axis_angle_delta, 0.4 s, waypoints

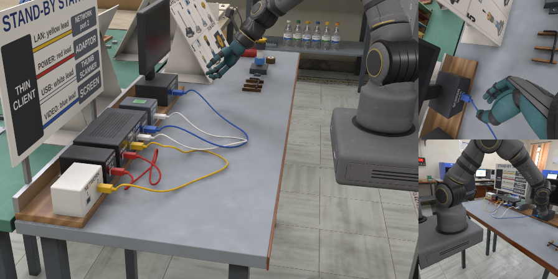R 523 -194 107, 69 62 -37, 5 -55 -83, 24, tips 12 22 104, 18 58 105, 4 58 105. Base. Camera 301 1201 552, 14 -89 -43, -99 -16 2

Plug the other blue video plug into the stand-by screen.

position: -4.8 -0.1 3.3; rotation: -0.98 -0.11 0.17 15.6; gripper: 2.4; thumb: 0.0 0.0 0.0; index: 0.0 0.0 0.0; middle: -0.1 0.0 0.0
